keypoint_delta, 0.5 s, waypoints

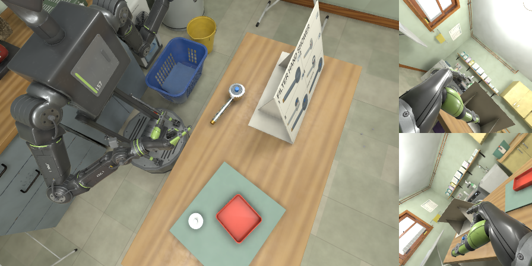R -135 600 256, 56 -7 82, 82 -8 -57, 65, tips 15 -8 124, 15 101 125, 6 43 74, -10 40 66, -21 39 60. L -31 573 840, 51 -13 -85, -81 25 -53, 93, tips 15 7 124, 23 -100 125, 6 -101 125, -10 -40 66, -21 -39 60. Base. Camera 783, -9 94 33, 100 9 0

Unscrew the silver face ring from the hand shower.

R561511528531606459475617491t500523500i500479500m500500501r500500500l500500500 L579472390441639544436605437t500492501i501506500m500507500r500500500l500499499 B500500500
